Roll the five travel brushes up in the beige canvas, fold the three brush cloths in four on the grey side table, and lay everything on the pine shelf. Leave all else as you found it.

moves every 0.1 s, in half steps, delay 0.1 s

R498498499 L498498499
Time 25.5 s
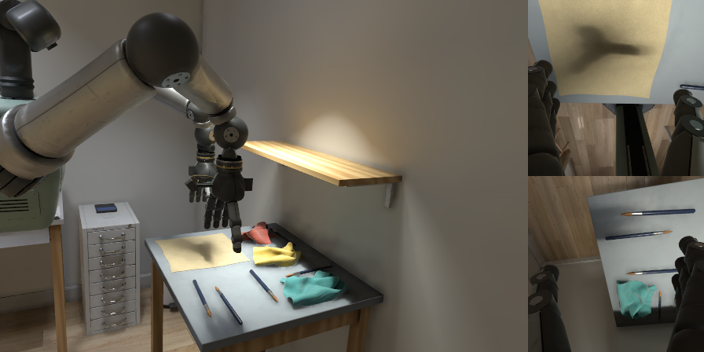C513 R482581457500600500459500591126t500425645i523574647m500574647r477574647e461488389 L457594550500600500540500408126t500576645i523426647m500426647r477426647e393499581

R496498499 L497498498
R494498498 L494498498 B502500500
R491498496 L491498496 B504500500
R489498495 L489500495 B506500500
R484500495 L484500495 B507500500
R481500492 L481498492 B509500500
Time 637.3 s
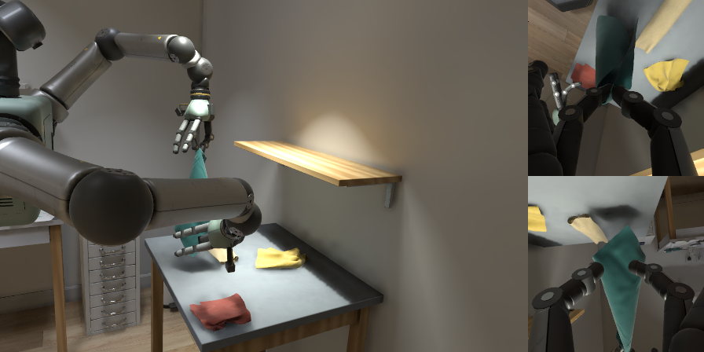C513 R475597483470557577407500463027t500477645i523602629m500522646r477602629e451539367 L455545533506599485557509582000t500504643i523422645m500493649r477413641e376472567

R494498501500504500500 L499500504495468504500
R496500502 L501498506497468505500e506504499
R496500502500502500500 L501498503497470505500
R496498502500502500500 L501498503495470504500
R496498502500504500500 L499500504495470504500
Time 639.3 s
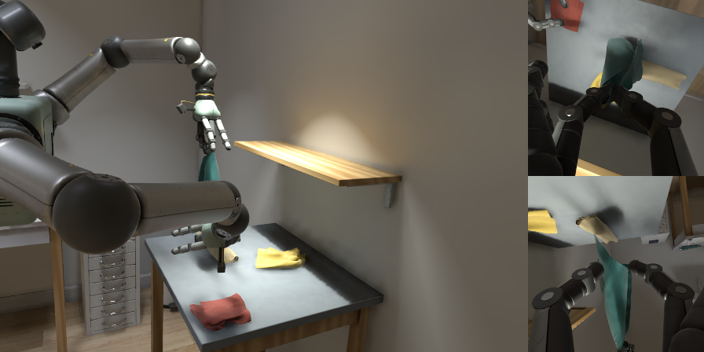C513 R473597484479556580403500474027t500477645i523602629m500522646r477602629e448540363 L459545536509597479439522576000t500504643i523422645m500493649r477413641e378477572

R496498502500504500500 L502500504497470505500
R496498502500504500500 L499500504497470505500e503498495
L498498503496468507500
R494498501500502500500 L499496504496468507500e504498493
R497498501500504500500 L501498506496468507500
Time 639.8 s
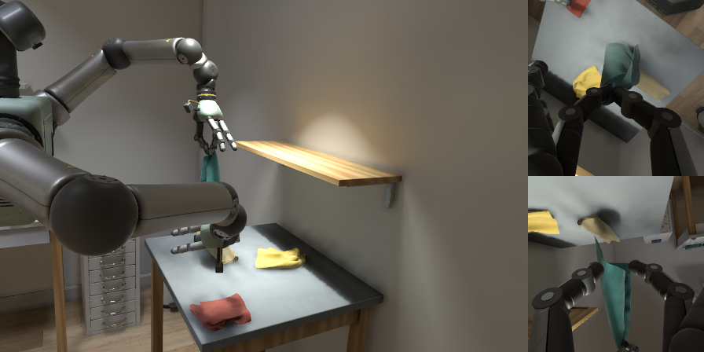C513 R473597484480556580403500476027t500477645i523602629m500522646r477602629e447540362 L460546537509597478418520554000t500504643i523422645m500493649r477413641e379478573

R497498501500504500500 L501500503496468507500
L501500503496468507500e504504501
R496500502500502500500 L501498506494466506500e499496497
R494500501500504500500 L499498504494466506500
L498500503494468506500
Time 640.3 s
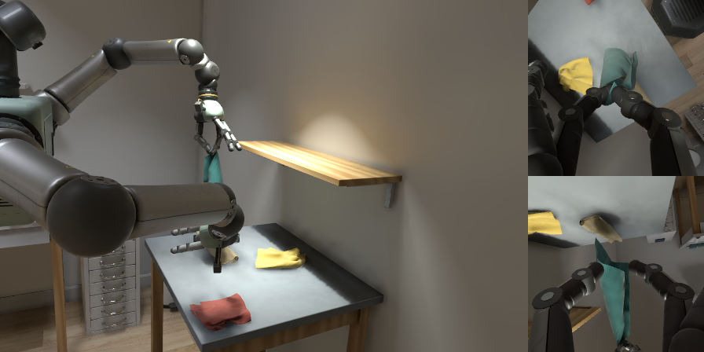C513 R473598485483556581402499479027t500477645i523602629m500522646r477602629e447540361 L461546538510597477405516525000t500504643i523422645m500493649r477413641e379478573

R496498502500504500500 L499500504495468508500
L502498504496470507500
L501498503495472504500
R497498501500502500500 L498498503495478504500e501502503
L496498502498484503500
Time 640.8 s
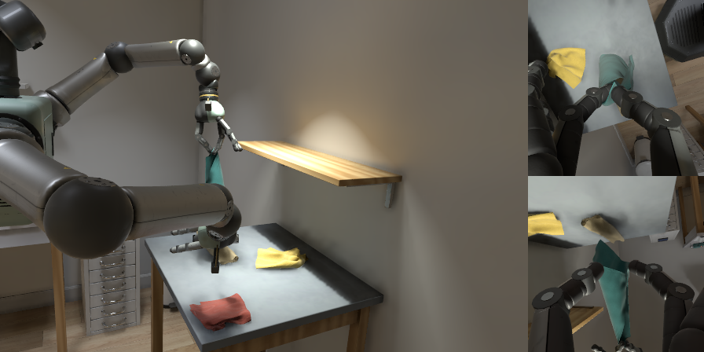C513 R473598485485556581402499482027t500477645i523602629m500522646r477602629e446540361 L462546538511596475401511497000t500503643i523422645m500493649r477413641e380481575

L497498501499492502500
hold
hold
hold
hold
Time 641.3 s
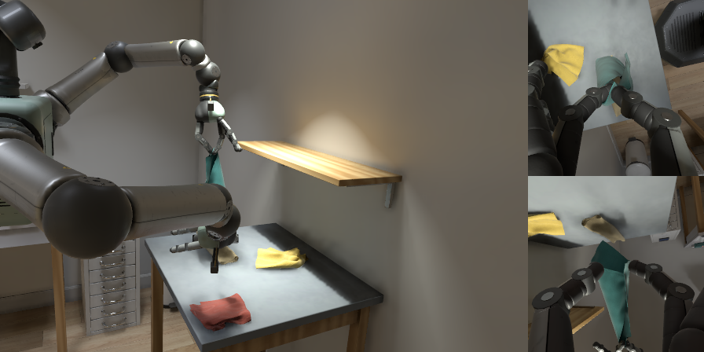C513 R473598485485556581402499483027t500477645i523602629m500522646r477602629e446540361 L462546539511596475401509492000t500503643i523422645m500493649r477413641e380481575

hold
hold
hold
hold
hold
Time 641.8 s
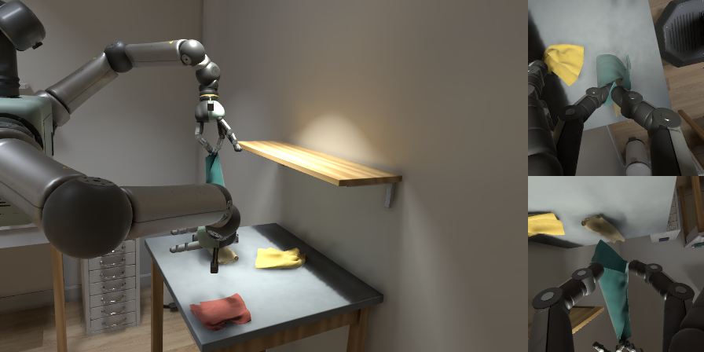C513 R473598485485556581402499482027t500477645i523602629m500522646r477602629e446540361 L462546538511596475401509492000t500503643i523422645m500493649r477413641e380481575

hold
hold
hold
hold
hold
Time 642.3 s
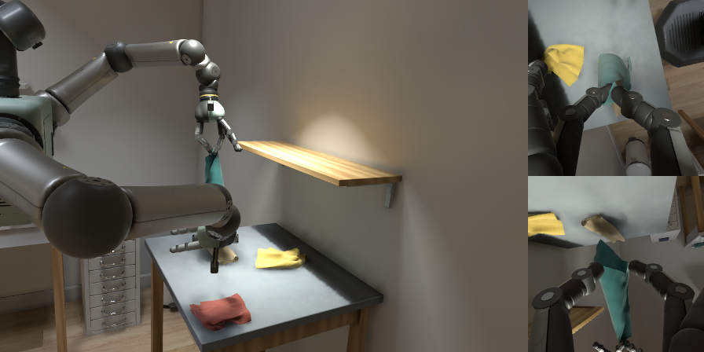C513 R473598485485556581402499482027t500477645i523602629m500522646r477602629e446540361 L462546538511596475401509492000t500503643i523422645m500493649r477413641e380481575

hold
hold
hold
hold
hold
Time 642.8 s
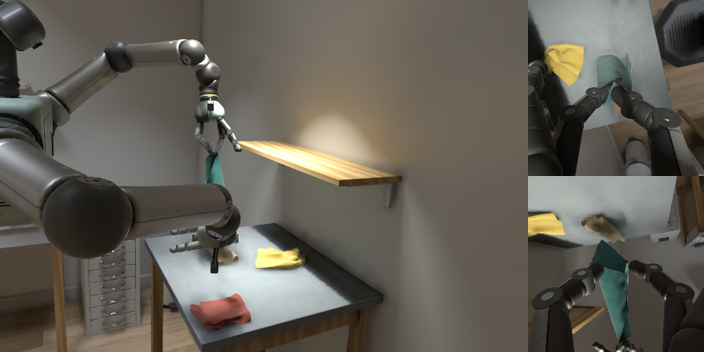C513 R473598485485556581402499482027t500477645i523602629m500522646r477602629e446540361 L462546538511596475401509492000t500503643i523422645m500493649r477413641e380481575

hold
hold
hold
R497498512503496499500
R495496526503492499500t500501500m500498500
R494496539504488501500t500507498i500497503m500488496r500498501
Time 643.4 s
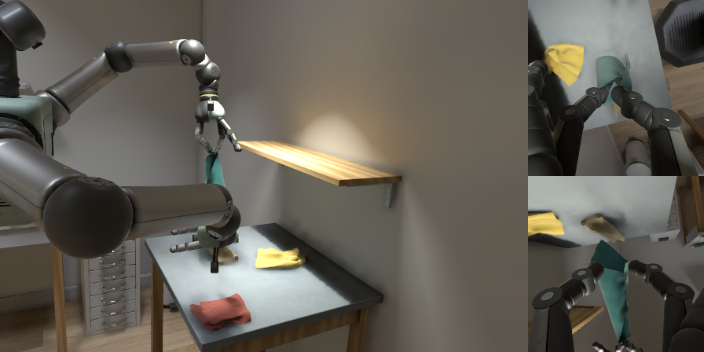C513 R473597486484556582402499481027t500477645i523602629m500522646r477602629e447541361 L462546538511596475401509492000t500503643i523422645m500493649r477413641e380481575

R493496548506486502500t500502500i500501500m500498500r500500499
R492498549506486502500t500507498i500498502m500491497r500499501
R490496548507486500500t500499501i500501499m500504502r500502498e530504546
R488496547506488502500e528502545
R488496547504490501500 Le501498496
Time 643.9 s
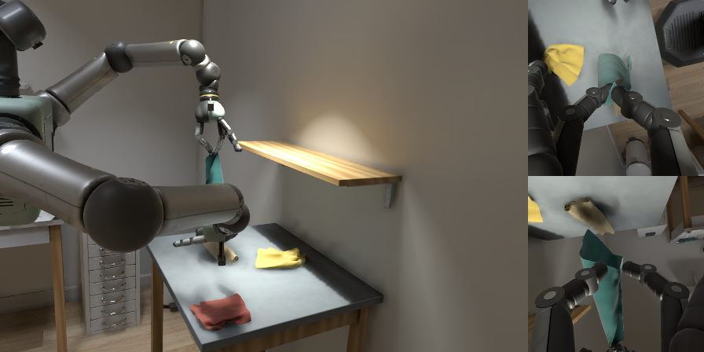C513 R471597498473551582405500469014t500482644i523601631m500514645r477602630e454542372 L462546539511596475401509492000t500503643i523422645m500493649r477413641e380480575

R485498548504490501500
R485496548504492501500
R485500545503494499500
R484498547503494499500
R480498545
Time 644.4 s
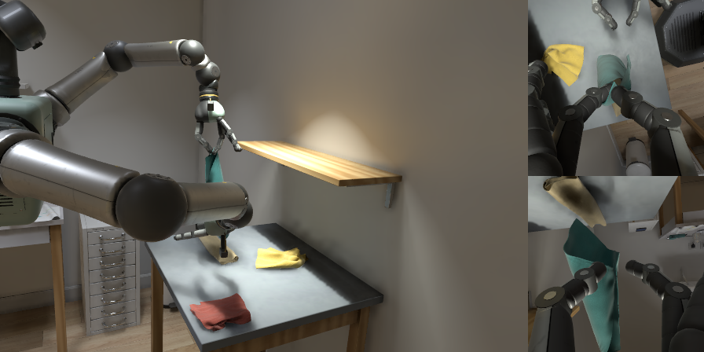C513 R468597510466548581408500461021t500480645i523601631m500519647r477602629e460543383 L462546539511596475401509492000t500503643i523422645m500493649r477413641e379480575

R479498543
R480502542500500500500
R481506540
R482508538
R484508532
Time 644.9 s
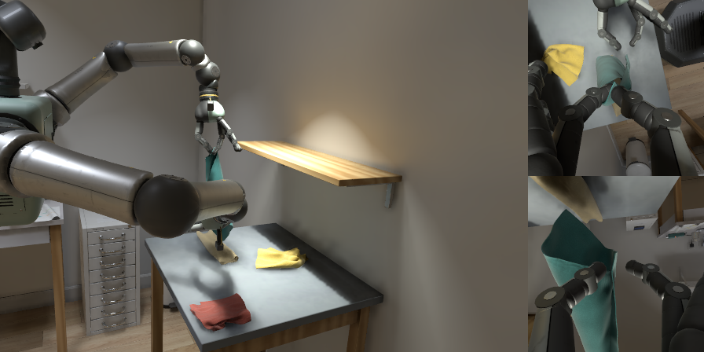C513 R463597522464547580409500459021t500480645i523601631m500519647r477602629e463546393 L462546539511596475401509492000t500503643i523422645m500493649r477413641e379480575

R485508526
R489506517
R493502507
hold
hold
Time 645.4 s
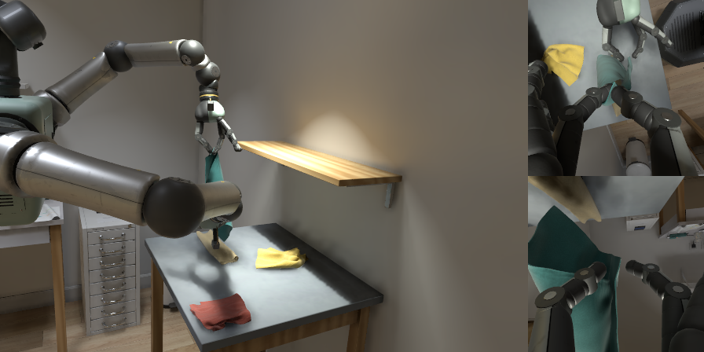C513 R460600528464547581409500459021t500480645i523601631m500519647r477602629e464548398 L462546539511596475401509492000t500503643i523422645m500493649r477413641e379480575

hold
hold
hold
R498498499
hold
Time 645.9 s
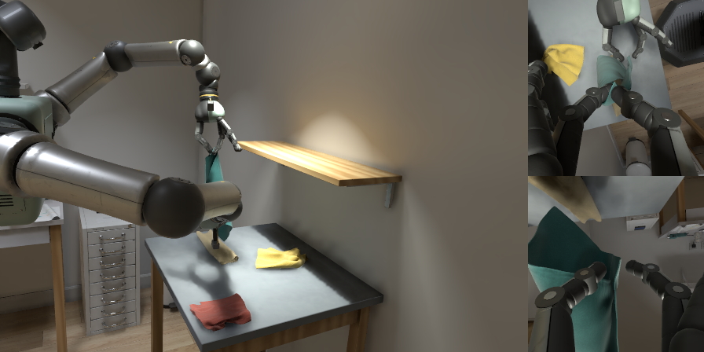C513 R460600528464547581409500459021t500480645i523601631m500519647r477602629e464548398 L462546539511596475401509492000t500503643i523422645m500493649r477413641e379480575

hold
hold
hold
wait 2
R499498502t500503500m500497500
R498496503t500505500m500495500
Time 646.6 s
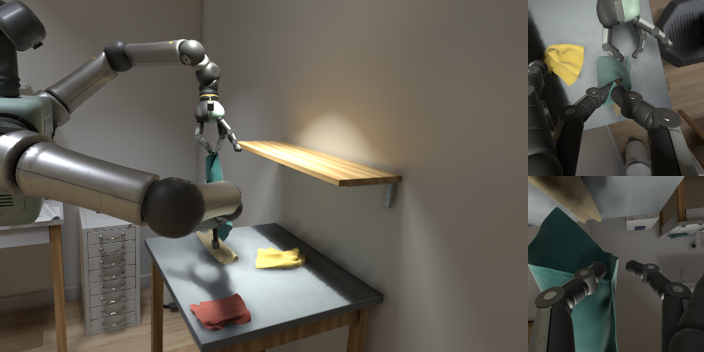C513 R460599528464547581409500459021t500480645i523601631m500519647r477602629e464548398 L462546539511596475401509492000t500503643i523422645m500493649r477413641e379480575

R495496504
R495496504t500505500m500495500
Rt500505500m500495500
Rt500505500m500495500
Rt500505500m500495500
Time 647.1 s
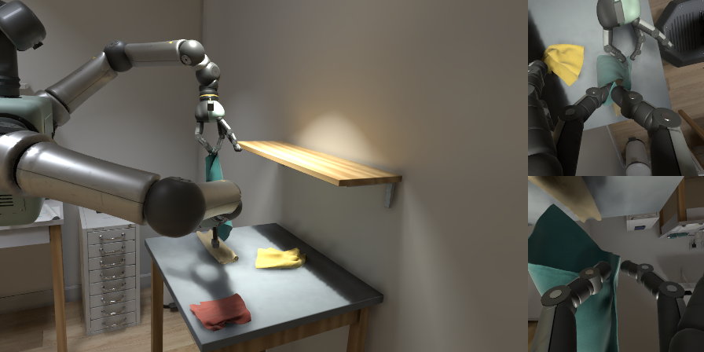C513 R460599529464547581409500459008t500486645i523601631m500512647r477602629e464548398 L462546539511596475401509492000t500503643i523422645m500493649r477413641e379480575

Rt500505500m500495500
Rt500505500m500495500
Rt500505500m500495500
Rt500505500m500494500
Rt500506499m500493499
Rt500503499m500496498
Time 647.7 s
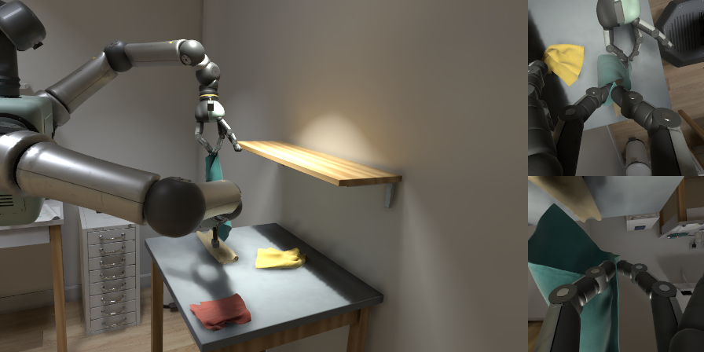C513 R460599529464547581409500459000t500491646i523601631m500508648r477602629e464548398 L462546539511596475401509492000t500503643i523422645m500493649r477413641e379480575

Rt500513494i500500499m500481490r500499502
Rt500522488i500497502m500468480r500497503
Rt500528483i500494505m500459471r500494505
Ri500494505r500494505
Ri500495503r500494505
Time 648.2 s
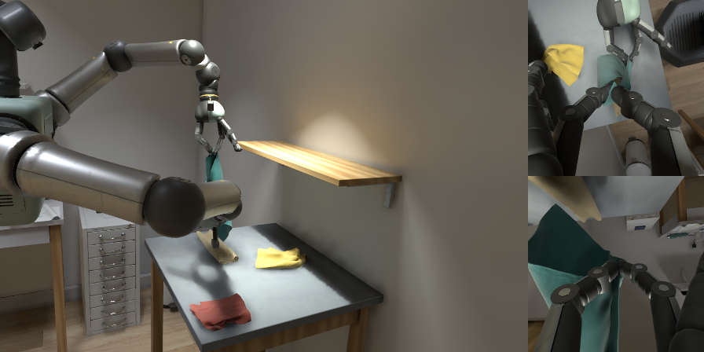C513 R460599529464547581409500459000t500494645i523594636m500507648r477599632e464548398 L462546539511596475401509492000t500503643i523422645m500493649r477413641e379480575

Ri500496503r500494505
Rr500493505
Ri500495503r500493505
Ri500498501r500493504
Rr500493504
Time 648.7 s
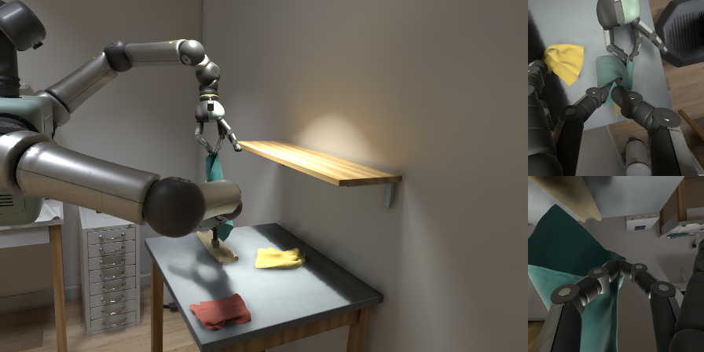C513 R460599529464547581409500459000t500494645i523588641m500507648r477590639e464548398 L462546539511596475401509492000t500503643i523422645m500493649r477413641e379480575

Ri500498501r500494504
Ri500496502r500494503
hold
R497498498i500496502r500498501 L496498499
R497494491497500498500i500496502r500497501 L490498501497498498500
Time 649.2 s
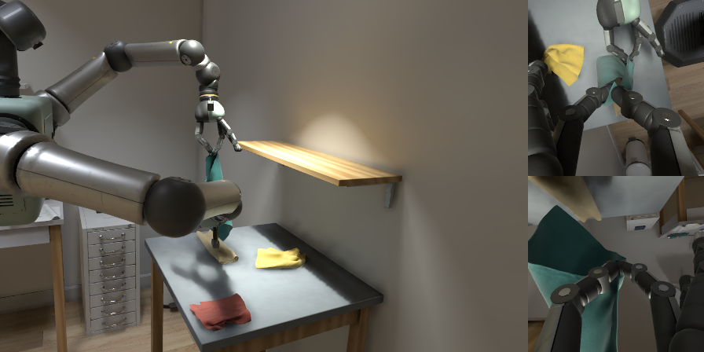C513 R460599529464547581409500459000t500494645i523584642m500507648r477581644e464548398 L462546539511596475401509492000t500503643i523422645m500493649r477413641e379480575

R496492481492500495500i500496502r500497501 L486496500494496498500
R494486472486498493500r500498501 L478498500489496498500
R493484467483498494500i500497501r500498501 L474498500487496498500
R494480465484500492500 L473498501486496500500
R495480463484498492500i500498501 L474498500487496498500
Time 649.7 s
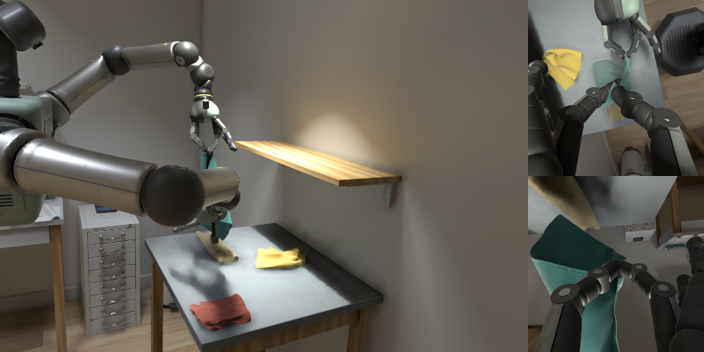C513 R459597522467557575409501459000t500494645i523579645m500507648r477578645e464542396 L458545539513594467401509488000t500503643i523422645m500493649r477413641e375483581

R496480462483498494500 L475498498487494498500
R496478462481498492500 L474500500487494498500
R499474461482498491500i500499500 L474502500485496497500
R500472460482498491500 L474502500485496497500
R501470458483500494500 L474504500487496498500
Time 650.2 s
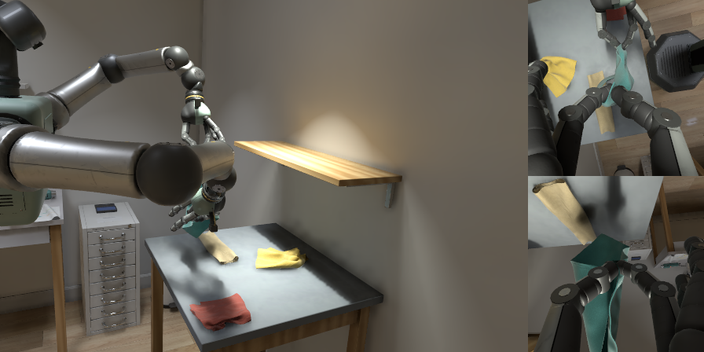C513 R459591512471571564409501458000t500494645i523578645m500507648r477578645e463532392 L451546538516588456402509482000t500503643i523422645m500493649r477413641e367490592

R500468457483498494500e494456494 L474506500487494498500
R501468458484498492500 L475508498486494500500
R499468461484498492500 L474508500486496500500
R497466467481498492500 L474510500487496498500
R497464472481498492500 L474512500487496498500
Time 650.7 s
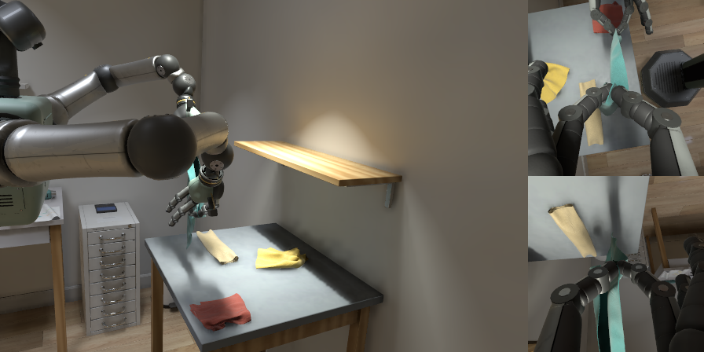C513 R460583500476582552410501457000t500494645i523577645m500507648r477578645e461522389 L445548538519582446403507476000t500503643i523422645m500493649r477413641e358498600

R494462472482498491500 L474514500487494498500
R494462472484500492500 L474518500487494498500
R493462474484500492500 L475520498487496498500
R493466478481498492500 L475522498485496497500
R489472483481498492500e495456530 L475524498485494497500
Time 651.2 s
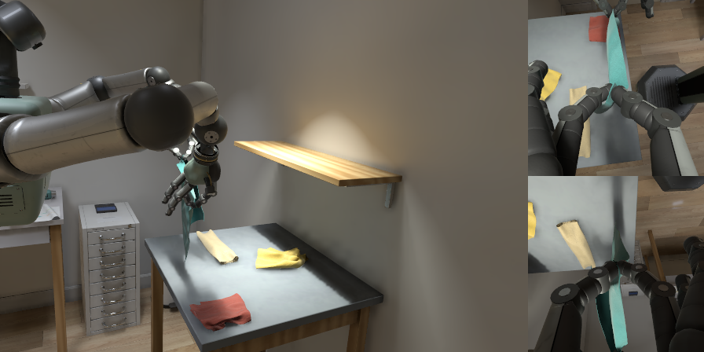C513 R459574493483591538410501456000t500494645i523577645m500507648r477578645e460511391 L439553538523574437404505471000t500503643i523422645m500493649r477413641e349508607

R486478488484498492500e490450529 L474526500487494498500
R484482492484498492500e486444532 L472526499487496498500
R484484492484500492500e483442537 L473528497487496498500
R483486494482500491500e481444540 L475532498487494498500
R483488494482498491500e478446541 L475534498487494498500
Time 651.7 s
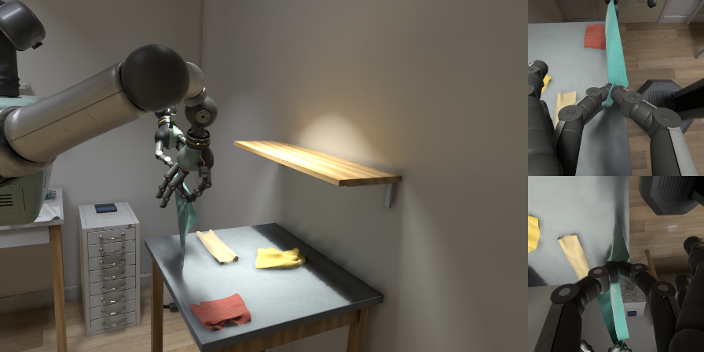C513 R456569490490597523411501455000t500494645i523577645m500507648r477578645e456498398 L432560538527565429406503466000t500503643i523422645m500493649r477413641e338518611

R484492495484498495500e480454537 L477532499488496500500
R487494494487498494500e485464531 L479528499491496499500
R490496493491500496500e491478525 L485522497492498497500
R492498495492500497500 L491516496494498498500
L495506497
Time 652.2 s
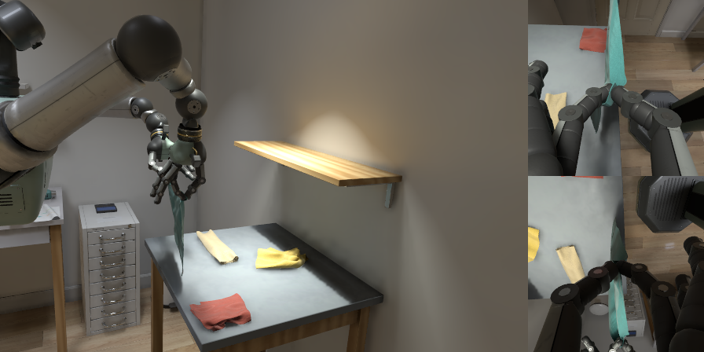C513 R453567489495599511411500454000t500494645i523577645m500507648r477578645e452486406 L428567538531558425407501463000t500503643i523422645m500493649r477413641e329526612

hold
hold
R498498496
hold
hold
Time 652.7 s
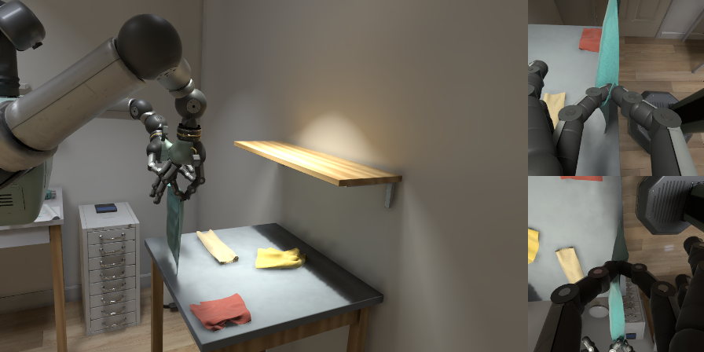C513 R452567488495599509411500454000t500494645i523577645m500507648r477578645e451486408 L427568538531557424407500462000t500503643i523422645m500493649r477413641e328527612

hold
hold
hold
R499500494 L501500496
L502500494
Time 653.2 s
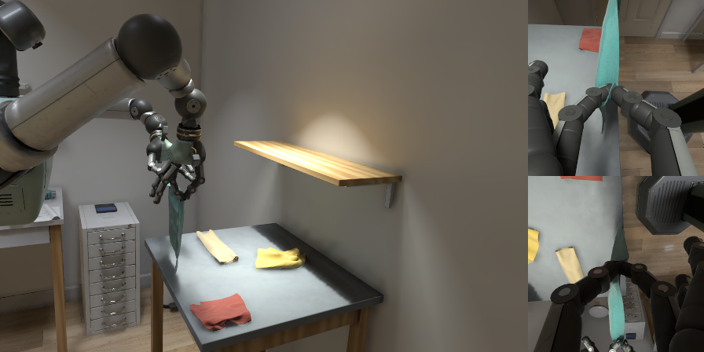C513 R452567488495599509411500454000t500494645i523577645m500507648r477578645e451486408 L427568538531557424407500462000t500503643i523422645m500493649r477413641e328527612

hold
hold
hold
hold
hold
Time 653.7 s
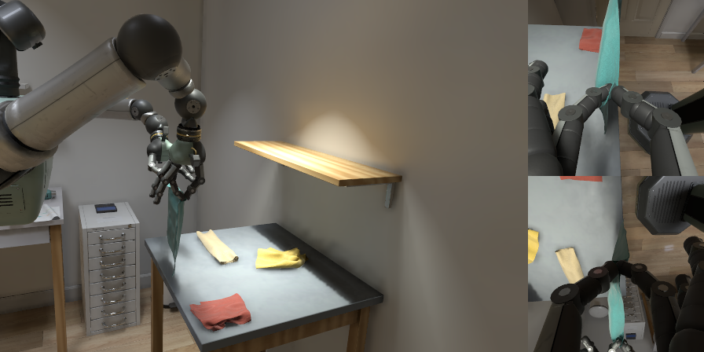C513 R452568488495599509411500454000t500494645i523577645m500507648r477578645e451486407 L428569537531557424407500462000t500503643i523422645m500493649r477413641e329527612

hold
hold
hold
hold
hold
